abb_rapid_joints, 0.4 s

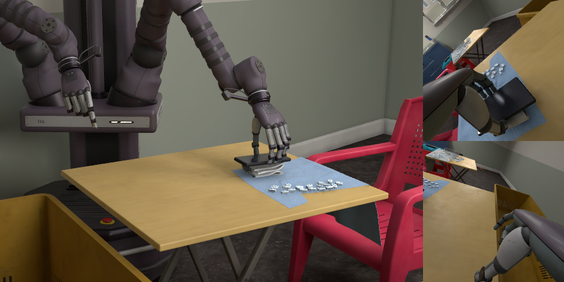R joints 19 40 56 114 92 -39 -100, 500 73 152, -6 26 -96, 97 22 0, 68, tips 15 -15 140, 15 100 141, 7 35 80, -9 32 70, -22 32 63. L joints -12 41 -65 121 -57 -28 58, 498 554 52, 0 0 -100, -88 -47 0, 66, tips 14 -2 140, 21 -83 141, 4 -83 141, -12 -82 136, -27 -79 121. Torso joints 230. Camera 2419 403 613, -97 0 -26, 0 100 1
T_ROB_R: MoveAbsJ [18.9,39.8,55.7,113.6,92.0,-38.9,-100.4], vmax, fine, tool0;
T_ROB_R: g_MoveTo 67.8;
T_ROB_R: Set_thumb [15.2,-15.3,139.6];
T_ROB_R: Set_index [15.1,99.8,140.6];
T_ROB_R: Set_middle [6.6,35.2,79.8];
T_ROB_R: Set_ring [-9.0,31.8,69.8];
T_ROB_R: Set_little [-22.3,32.0,63.0];
T_ROB_L: MoveAbsJ [-12.1,40.7,-65.0,120.8,-56.7,-28.0,58.3], vmax, fine, tool0;
T_ROB_L: g_MoveTo 66.5;
T_ROB_L: Set_thumb [13.9,-1.7,139.8];
T_ROB_L: Set_index [21.0,-83.0,141.0];
T_ROB_L: Set_middle [4.4,-83.4,141.0];
T_ROB_L: Set_ring [-12.2,-81.8,135.7];
T_ROB_L: Set_little [-27.5,-79.4,120.8];
Set_torso [229.9];

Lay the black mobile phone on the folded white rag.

T_ROB_R: MoveAbsJ [18.9,39.7,55.7,113.6,92.0,-38.9,-100.5], vmax, fine, tool0;
T_ROB_R: g_MoveTo 68.0;
T_ROB_R: Set_thumb [15.1,-15.4,139.5];
T_ROB_R: Set_index [15.1,99.7,140.6];
T_ROB_R: Set_middle [6.4,35.5,79.7];
T_ROB_R: Set_little [-22.3,32.5,62.2];
T_ROB_L: MoveAbsJ [-11.1,43.4,-64.0,120.8,-53.0,-29.7,56.1], vmax, fine, tool0;
T_ROB_L: g_MoveTo 51.5;
T_ROB_L: Set_thumb [15.9,-23.7,137.8];
T_ROB_L: Set_index [20.0,-69.9,138.5];
T_ROB_L: Set_middle [3.9,-74.9,138.6];
T_ROB_L: Set_ring [-12.5,-78.8,136.1];
T_ROB_L: Set_little [-27.5,-79.5,120.8];
